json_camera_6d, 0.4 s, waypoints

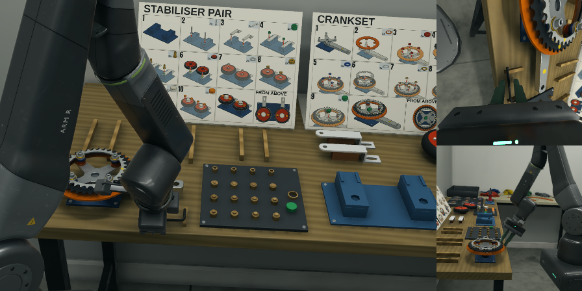R -122 143 1041, -5 42 91, 2 -91 42, 19. Base. Camera 737, 5 -82 -57
{"arm": {"position": [-0.122, 0.143, 1.041], "rotation": [-0.998, -0.037, -0.043, 0.015, -0.906, 0.422], "gripper": 0.019}, "base": [0.000, 0.000, 0.000]}

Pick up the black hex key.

{"arm": {"position": [-0.122, 0.145, 1.045], "rotation": [-0.998, -0.037, -0.044, 0.015, -0.906, 0.422], "gripper": 0.000}, "base": [0.000, 0.000, 0.000]}
